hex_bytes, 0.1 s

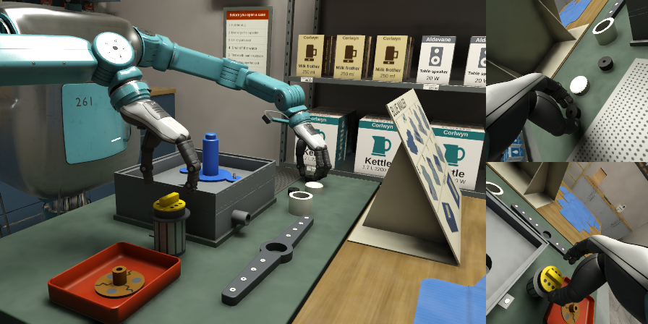R -120 216 659, 0 100 0, 89 0 -46, 68, tips 15 5 124, 23 88 126, 6 88 125. L 192 321 1074, 0 100 0, -67 0 74, 33, tips 15 -23 124, 24 -72 125, 6 -72 125. Base. Camera 348, 1 26 96, 100 -3 0

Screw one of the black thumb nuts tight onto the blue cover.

8008008008008008004B08008008008008008008008008007FE8008168008008009CD800800800800800800800800800800800800
